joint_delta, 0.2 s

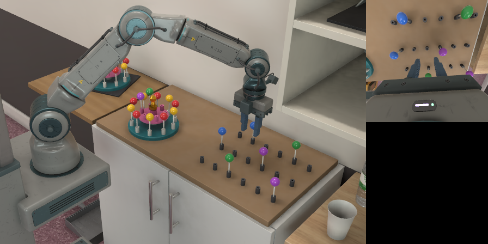R joints 33 40 -17 75 12 67 -52, 502 -409 153, 0 0 -100, 3 -100 0, 36. Torso joints 460. Base. Camera -565 -1136 976, 61 58 -53, 69 -72 1

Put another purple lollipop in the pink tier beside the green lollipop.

R540564506418508515478500
